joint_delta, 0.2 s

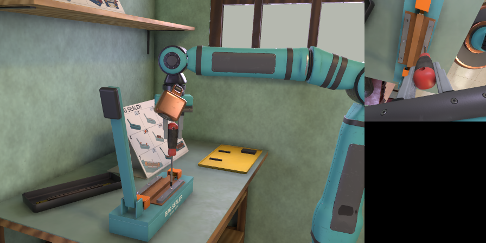R joints -30 -13 103 0 90 -106, 461 233 1049, 0 0 -100, -69 -72 0, 31. Camera -184 1004 1305, 61 -77 -21, -78 -63 3

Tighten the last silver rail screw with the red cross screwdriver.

R498498511498487617491
